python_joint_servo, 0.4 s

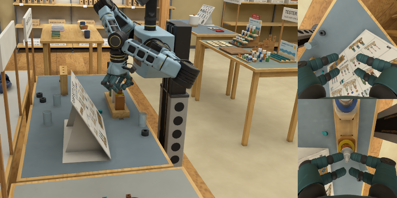R joints 132 -12 -109 115 -56 52 107, 217 95 144, 0 0 -100, -100 -1 0, 11, tips 19 -14 108, 19 13 109, -19 10 107, -19 -10 107. L joints 116 106 -91 131 -79 113 68, 289 409 249, 0 0 -100, 75 66 0, 33, tips 19 25 109, 19 -25 109, -19 -24 109, -19 25 109. Torso joints 683. Base. Camera 507 1727 728, -25 -90 -35, -97 24 5
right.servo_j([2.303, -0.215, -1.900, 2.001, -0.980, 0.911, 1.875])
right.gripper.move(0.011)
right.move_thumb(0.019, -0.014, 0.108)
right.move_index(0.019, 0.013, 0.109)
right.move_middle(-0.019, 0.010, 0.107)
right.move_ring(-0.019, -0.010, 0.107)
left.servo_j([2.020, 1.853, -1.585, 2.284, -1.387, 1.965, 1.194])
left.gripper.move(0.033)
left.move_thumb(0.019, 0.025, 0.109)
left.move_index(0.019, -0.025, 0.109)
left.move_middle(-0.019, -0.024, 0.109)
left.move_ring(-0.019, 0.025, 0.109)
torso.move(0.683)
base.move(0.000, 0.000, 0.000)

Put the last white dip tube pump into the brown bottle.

right.servo_j([2.299, -0.229, -1.914, 2.002, -0.994, 0.888, 1.887])
right.gripper.move(0.000)
right.move_thumb(0.019, -0.012, 0.107)
right.move_index(0.019, 0.009, 0.106)
right.move_middle(-0.019, 0.011, 0.107)
right.move_ring(-0.019, -0.011, 0.107)
left.gripper.move(0.034)
